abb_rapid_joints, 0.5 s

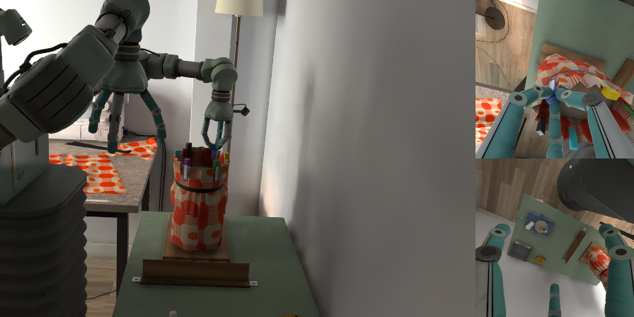R joints 123 33 -75 108 -107 142 120, 357 -139 477, 0 0 -100, 0 100 0, 142, tips 0 -82 147, 71 41 147, -71 41 147. L joints 121 56 -122 73 -108 111 -62, 520 474 296, -2 0 -100, 78 -63 -2, 6, tips 0 9 144, 11 -6 145, -10 -6 145. Torso joints 338. Base. Camera 581 -1113 751, 1 95 -30, 100 2 8
T_ROB_R: MoveAbsJ [122.6,33.1,-75.0,107.6,-107.3,142.2,119.6], vmax, fine, tool0;
T_ROB_R: g_MoveTo 142.1;
T_ROB_R: Set_thumb [0.0,-81.8,146.7];
T_ROB_R: Set_index [70.7,40.8,146.7];
T_ROB_R: Set_middle [-70.7,40.8,146.7];
T_ROB_L: MoveAbsJ [121.1,55.7,-121.7,73.0,-108.4,111.2,-62.3], vmax, fine, tool0;
T_ROB_L: g_MoveTo 6.2;
T_ROB_L: Set_thumb [0.0,9.0,144.3];
T_ROB_L: Set_index [10.8,-6.1,145.1];
T_ROB_L: Set_middle [-10.5,-5.8,145.1];
Set_torso [338.2];
Set_base [0.0,0.0,0.0];

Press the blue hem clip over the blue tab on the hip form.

T_ROB_R: MoveAbsJ [122.6,33.2,-74.9,107.7,-107.3,142.2,119.7], vmax, fine, tool0;
T_ROB_L: MoveAbsJ [123.7,55.2,-122.2,72.2,-108.7,113.5,-64.0], vmax, fine, tool0;
T_ROB_L: g_MoveTo 12.3;
T_ROB_L: Set_thumb [0.0,12.8,145.0];
T_ROB_L: Set_index [14.0,-8.1,145.8];
T_ROB_L: Set_middle [-13.7,-7.9,145.9];
Set_base [0.0,0.1,0.0];
